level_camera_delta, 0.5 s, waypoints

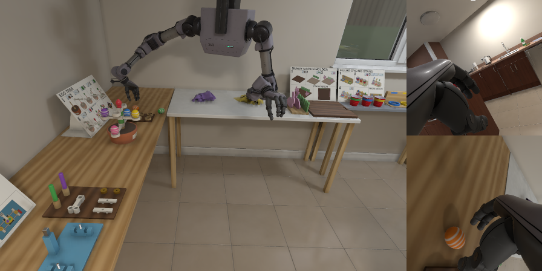R -495 643 1687, 26 88 -39, 41 27 87, 61, tips 15 9 125, 24 85 125, 5 84 125, -11 40 66, -27 38 59. L 347 438 1005, 7 77 -63, -32 62 72, 41, tips 15 -19 124, 23 -75 126, 5 -74 125, -11 -40 66, -27 -38 59. Base. Camera 733, 2 48 88, 100 -4 0

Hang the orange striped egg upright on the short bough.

R502505513501505496501t500500500i500500500m500500500r500500500l500500500 L500500500500500500501t500500500i500499500m500499500r500500500l500500500 B500500500
